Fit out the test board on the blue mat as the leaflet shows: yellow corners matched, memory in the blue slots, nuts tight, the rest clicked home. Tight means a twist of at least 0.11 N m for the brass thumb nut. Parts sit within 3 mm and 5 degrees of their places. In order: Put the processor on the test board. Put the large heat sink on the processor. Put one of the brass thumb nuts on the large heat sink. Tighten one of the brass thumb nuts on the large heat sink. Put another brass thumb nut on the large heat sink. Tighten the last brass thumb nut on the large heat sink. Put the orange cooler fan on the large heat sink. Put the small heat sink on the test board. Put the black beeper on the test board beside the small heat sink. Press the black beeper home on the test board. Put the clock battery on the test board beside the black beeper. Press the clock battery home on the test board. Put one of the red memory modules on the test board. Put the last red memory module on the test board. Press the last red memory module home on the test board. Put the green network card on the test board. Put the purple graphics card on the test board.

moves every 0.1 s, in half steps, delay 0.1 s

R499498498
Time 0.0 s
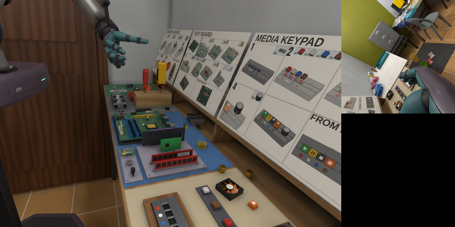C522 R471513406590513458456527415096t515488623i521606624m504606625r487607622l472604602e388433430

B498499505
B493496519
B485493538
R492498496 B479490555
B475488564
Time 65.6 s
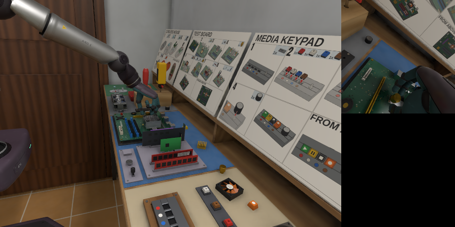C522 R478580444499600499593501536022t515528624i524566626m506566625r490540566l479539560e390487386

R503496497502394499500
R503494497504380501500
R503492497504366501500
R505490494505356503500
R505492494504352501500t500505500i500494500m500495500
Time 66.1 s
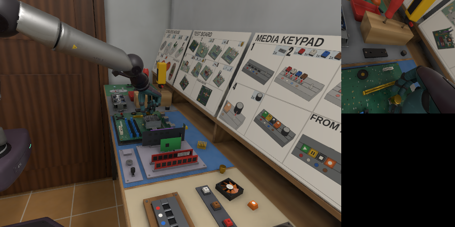C522 R478581444500600498541502591022t515528624i524566626m506566625r490540566l479539560e409498362

R505496494503352503500
R503502497503352503500t500505500i500494500m500495500
R501504497501352504500t500501500i500498500m500499500
R499506498501374502500t501506498i499496499m500498499l500500499
Rt501513495i498493497m500495497r500500497l500500497e542560575
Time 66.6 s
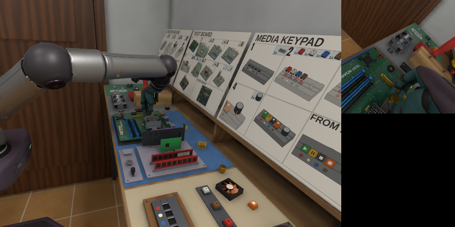C522 R479580443501600500441501581014t515532625i524561626m506561625r490540566l479539560e433524364

R497502497499488503500t501517494i498491496m500493496l501500497
R499500496499556503500m500495498r500500497
R497500497501606502500i498490497r500500497l501501497
R497500497500634500500
R497500497502644499500t503515495m499495498r500500497l500500498
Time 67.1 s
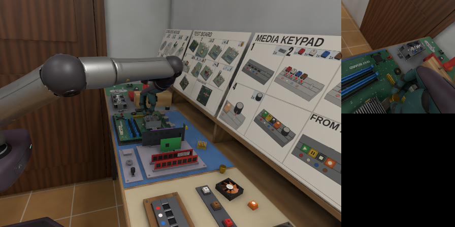C522 R479580443500600500436501577011t514534624i524560625m506559624r490540562l479539556e435526365

R497500499502648499500r500501497l500500498
R497500499502648499500
R496502499500648500500
R496502499502640499500t505516495i499492497r500501498l500501499
R496502499502624499500
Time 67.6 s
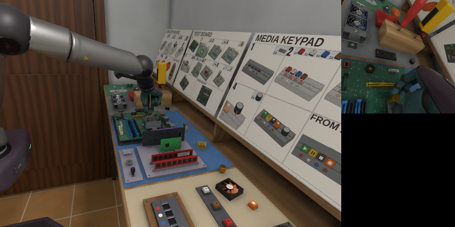C522 R479580443500600499533501594010t513534624i523559625m506559624r490541558l479540553e412502359

R496502499501610497500
R496500499501600497500t506516495r499501499l500501499
R496500499499598498500
R496500501500598500500
R498500501499602498500e473500588
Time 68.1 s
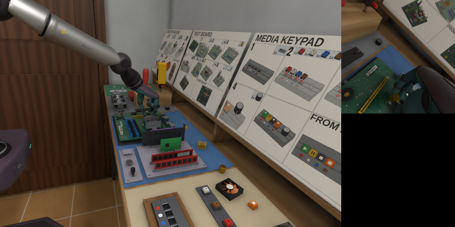C522 R479581443499600500591501542010t513534624i524560625m506559624r490542556l478541551e391488384

R498500501499612498500i498490497m500494498r500501499
R499500503499624498500
R501500502497636499500
R501500502497644499500
R501500502497646499500
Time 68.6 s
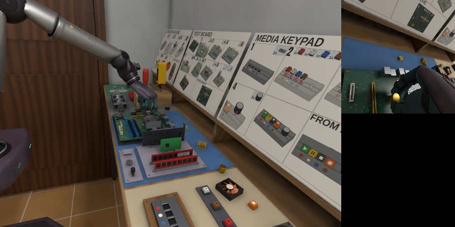C522 R479580443499600501593501463010t514534624i524560625m506559624r490543556l478542551e389490402

R501500502497648499500
R501500502498648501500
R501500502498636501500
R500500500499596503500
Rt507515495
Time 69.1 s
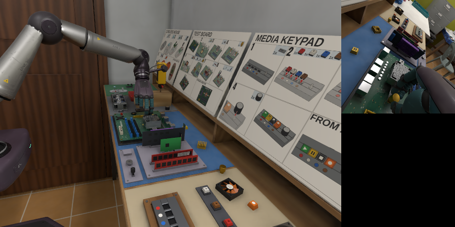C522 R479580444501600500508500400010t513534624i524560626m506559625r490543556l478542551e404509423

hold
hold
hold
Rt504511497i498493498m500497499
R500500500500500500500t501503499i499498499m500499499
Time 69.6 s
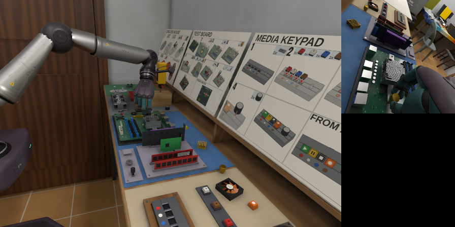C522 R479580444500600500494500400010t515534624i524560626m506558624r490543556l478542551e406510423

Rt500499500i500501500m500501500
Rt500497500i500503500m500503500
Rt500496500i500504500m500505500
hold
hold
Rt501499500i500502500r500499504l500499503
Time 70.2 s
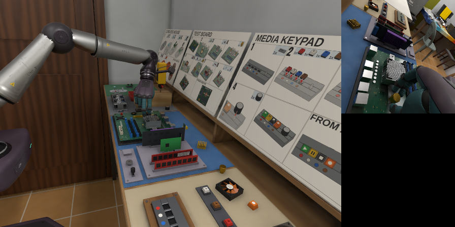C522 R479581444500600500494500400020t514529624i524565626m505564624r490543556l478542551e406511424

R497498499500490500500m500501501
R497496497500450500500m501501501r500498506l501498506e472464477
R497494497500404500500t500499501r500499504
R497492497500370500500r500500504l500500503
R497492497500356500500t500499500m500502500r500500502l500500502
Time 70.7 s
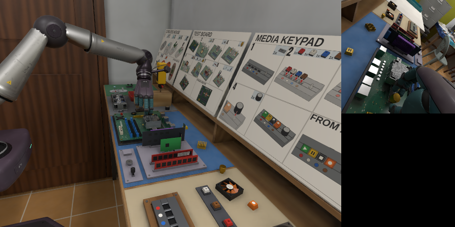C522 R479580444500600500525500403022t515528624i524566626m506564625r490541562l479539557e402506421

R499496496499354498500r500500502
R498498494501354497500m500504501r500500502
R496500495502354499500
R496500495502358499500m500503501r500500501
R497498497502372499500m500501500
